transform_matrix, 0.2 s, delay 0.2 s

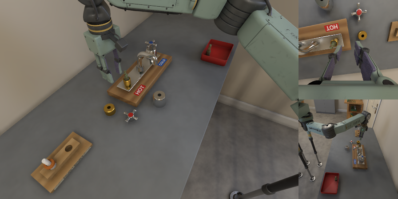R 796 40 901, 0 1 -100, 5 100 1, 36. Base. Camera 445 286 1243, 40 -50 -77, -80 -60 -3
matrix: -0.999 0.050 0.000 0.796 0.050 0.999 0.005 0.040 0.000 0.005 -1.000 0.901; gripper: 0.036
base: 0.000 0.000 0.000

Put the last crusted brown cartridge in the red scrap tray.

matrix: -0.995 0.098 -0.009 0.801 0.098 0.995 0.001 -0.017 0.009 0.000 -1.000 0.896
